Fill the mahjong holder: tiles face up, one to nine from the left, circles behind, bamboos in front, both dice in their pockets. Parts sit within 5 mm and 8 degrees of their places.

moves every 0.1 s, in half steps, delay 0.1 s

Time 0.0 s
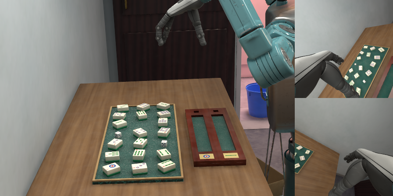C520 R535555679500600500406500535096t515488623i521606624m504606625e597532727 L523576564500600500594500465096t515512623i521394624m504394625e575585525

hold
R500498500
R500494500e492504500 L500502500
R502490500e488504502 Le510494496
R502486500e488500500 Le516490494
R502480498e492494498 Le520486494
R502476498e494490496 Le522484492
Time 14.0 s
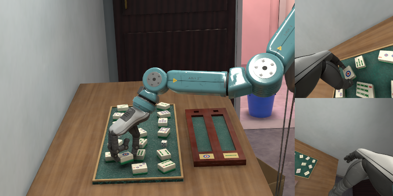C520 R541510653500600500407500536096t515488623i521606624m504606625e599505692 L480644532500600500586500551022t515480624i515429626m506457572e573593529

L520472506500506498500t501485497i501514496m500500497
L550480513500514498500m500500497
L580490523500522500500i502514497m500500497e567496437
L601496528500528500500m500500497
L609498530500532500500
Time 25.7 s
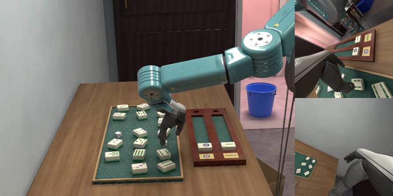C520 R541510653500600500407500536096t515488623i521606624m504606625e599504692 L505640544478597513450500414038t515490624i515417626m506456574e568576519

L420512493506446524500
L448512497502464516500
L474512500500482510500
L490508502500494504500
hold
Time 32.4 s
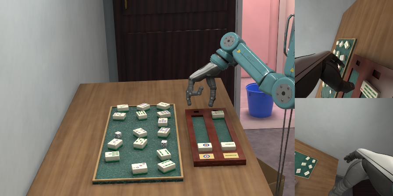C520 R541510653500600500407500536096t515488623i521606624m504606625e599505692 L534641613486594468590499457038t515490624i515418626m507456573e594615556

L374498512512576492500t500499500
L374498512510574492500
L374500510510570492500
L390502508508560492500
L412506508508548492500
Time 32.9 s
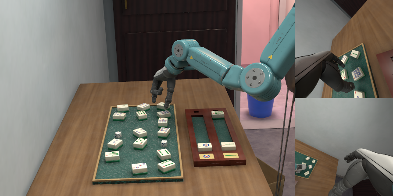C520 R540510653500600500407500536096t515488623i521606624m504606625e599505692 L501640617478597488544498410037t515489624i515418626m507456574e568599552

L446508505506532496500
L474508502502516500500
L492506500500506500500
hold
hold
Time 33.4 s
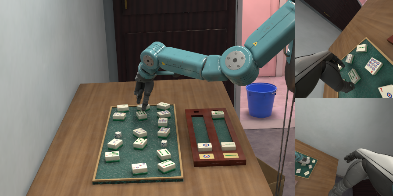C520 R541510653500600500407500536096t515488623i521606624m504606625e599505692 L491642618480598495525500403037t515489624i515418626m507456574e562594556

hold
L500514500t500495500i500504500
L500528500500502500500
L500534500i500505500
L500530500t500496500i500505500
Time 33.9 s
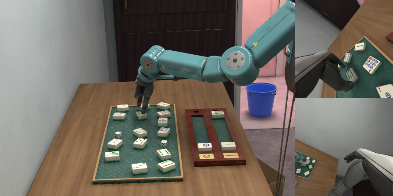C520 R541510653500600500407500536096t515488623i521606624m504606625e599505692 L490647618480598495524500403031t515485624i515422626m507456574e563595558

L500524500t500496500i500506500
L500516500t500496500i500506500
L500508500t500496500i500506500
L500500500t500496500i500506500
L500490500t500498499i500504499
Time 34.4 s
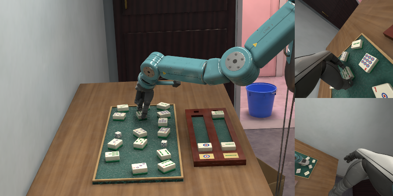C520 R541510653500600500407500536096t515488623i521606624m504606625e599505692 L490650618480598495524500403024t515481625i515429626m507456574e563595559

L502480498t501493499i502508498m500500498
L508470498500506500500t501488498i502512497m500500497
L520466494500516500500t501486498i502513497m500500497
L546466487500538500500t501485497m500500497
L574472479500560500500i501513497m500500497
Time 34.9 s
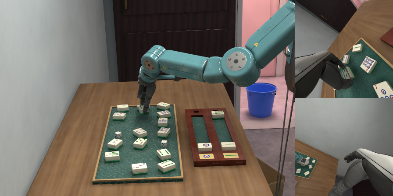C520 R540510653500600500407500536096t515488623i521606624m504606625e599505692 L495643617479598498511500401022t515480624i516430625m507456571e563595553

L594482472500576498500m500500497
L603490470500586498500t501487498m500500497
L605494470500588498500
L605498470500588498500m500500497
L605500470500590498500
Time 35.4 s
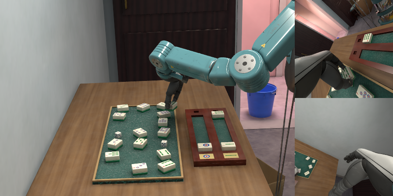C520 R541510653500600500407500536096t515488623i521606624m504606625e599505692 L522640610483598512440499420022t515480624i515430625m507456566e566594541

L605502470500590498500m500500497
L606504472500588498500
L602508472500584498500
L588512476500574498500m500499499
L570514483498560498500e500498498
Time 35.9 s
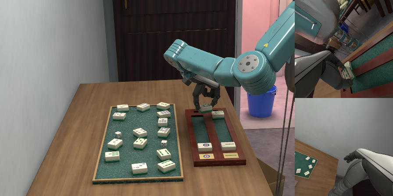C520 R541510653500600500407500536096t515488623i521606624m504606625e599505692 L549641602496598521401499484022t515480624i515430625m507456563e568594537

L544510489498538498500e494492498
L520506494500518498500e494490496
L508504498e496494498
L502502500500502500500
hold
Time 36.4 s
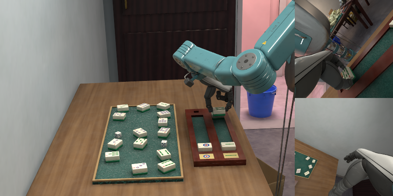C520 R541510653500600500407500536096t515488623i521606624m504606625e599504692 L555643601500598521400500502022t515480624i515430625m507455563e567592537

hold
L500510500
L500518500502500502500
L500522500502500504500
L500520500
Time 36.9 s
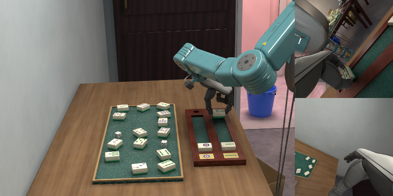C520 R541510653500600500407500536096t515488623i521606624m504606625e599504692 L555646601499598522400498503022t515480624i515430625m507455563e568593537

L502518502
L502514502
hold
L500502500
hold
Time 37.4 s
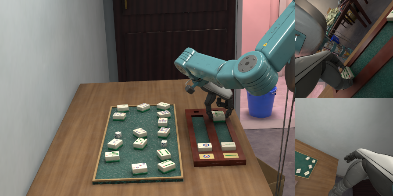C520 R541510653500600500407500536096t515488623i521606624m504606625e599504692 L555649601499598522400498502022t515480624i515430625m507455563e569594537

hold
L500502502t500490498i501510498
L500504504t500497500i500503500
Lt500501500i500499500
Lt500501500i500499500
L500494500t500502500i500498500
L500488500500498500500t500502500i500498500
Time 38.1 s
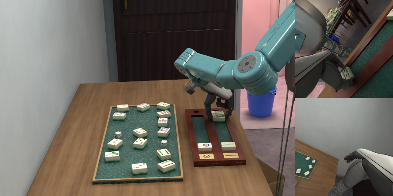C520 R541510653500600500407500536096t515488623i521606624m504606625e599504692 L555650602499598522400498503025t515482625i514428626m507455563e569594538

L494476504500492500500t500505500i500493500m500500502
L488466508500482500500t500508500i500490500m500501505
L472464521500456500500t500506500i501492500m500500506
L459470535500430500500t500503500m499500506
L449482545500412498500m499500506
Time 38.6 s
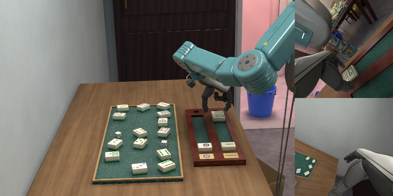C520 R541510653500600500407500536096t515488623i521606624m504606625e599504692 L551642605493598521402498479038t515489625i515418626m507456568e569593536

L441490549502404498500i500499500m500501505
L439496551502400500500
L439498551500400500500
L439500551500400500500
L437500553502398502500
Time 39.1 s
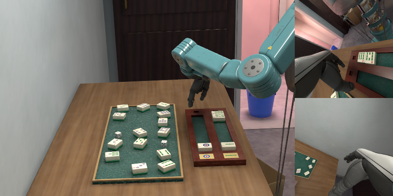C520 R541510653500600500407500536096t515488623i521606624m504606625e599504692 L535640617481598508455499411038t515490625i515417626m506457574e572597538

L437500553502398502500e519538552
L437500553500400502500e519542574
L435500553500400502500
L437500551500402502500
L447504543500416502500
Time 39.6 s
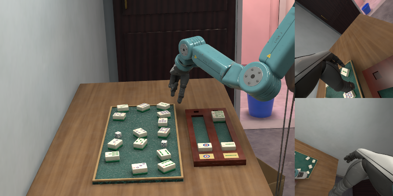C520 R541510653500600500407500536096t515488623i521606624m504606625e599504692 L518640631482598490544499410038t515490625i515417626m506457574e576606558

L459508535500434504500e501502580
L472510523500458504500e493494548
L486508510498478502500e490494520
L496506504e494496506
hold
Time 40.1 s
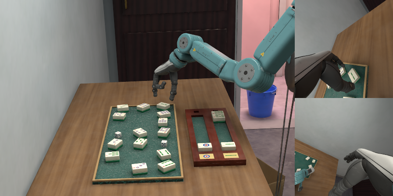C520 R540510653500600500407500536096t515488623i521606624m504606625e599505692 L510642637487598484578500437038t515490625i515417626m506457574e575606570

L500500500
L500500500500500500500
L500502500t500498500i500502500
L500514500t500495500i500505500
L500528498e500502494
L500532498t500496500i500505500e500500492
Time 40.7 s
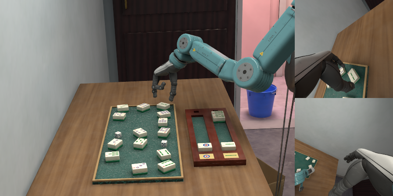C520 R541510653500600500407500536096t515488623i521606624m504606625e599505692 L510645637487598483578500437032t515486625i515421626m506457574e575606569

L498530498t500496500i500505500
L500522500t500496500i500506500
L502516502t500496500i500506500
Lt500496500i500506500
L500500500t500495500i500506500
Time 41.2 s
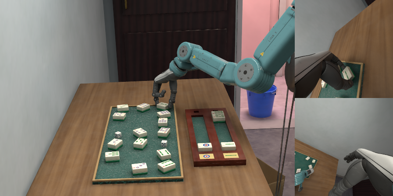C520 R541510653500600500407500536096t515488623i521606624m504606625e599504692 L510650637487598483578500437024t515481625i515428626m507457574e576606569

L500490500t500497499i500504499
L500480498t501492499i501508498m500500498
L504470490502498500500t501487497i502513496m500500497
L510464478502494500500t501486497m500500497
L527466451500488500500t501485497i502513497m500500497
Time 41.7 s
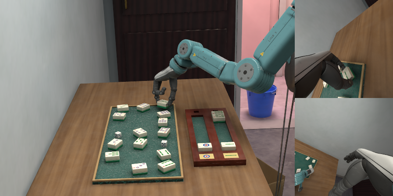C520 R540510653500600500407500536096t515488623i521606624m504606625e599504692 L511646635487598484578500438022t515480624i515431625m507457572e576606567

L543472423498482500500m500500497
L554482403500476500500m500500497
L558490391500474500500i501514497m500500497
L560496387498474500500
L560500387498472498500m500500497
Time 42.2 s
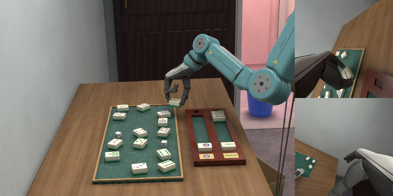C520 R541510653500600500407500536096t515488623i521606624m504606625e599504692 L523640612490598482589501454022t515480624i516430625m507456567e588611547

L560500387498472498500
L560502387500472500500m500500497e564484411
L560502387500472500500
L560502387498474500500
L560504389498474498500m500499499
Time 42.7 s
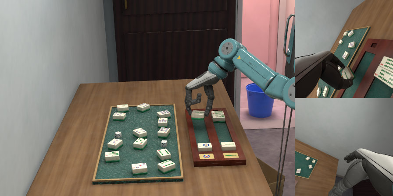C520 R541510653500600500407500536096t515488623i521606624m504606625e599505692 L539640582495598481597501477022t515480624i515430625m507456563e606606523

L558508393498474498500
L550510407498478500500
L539512425498482500500
L523510454498488500500
L512508478500494500500
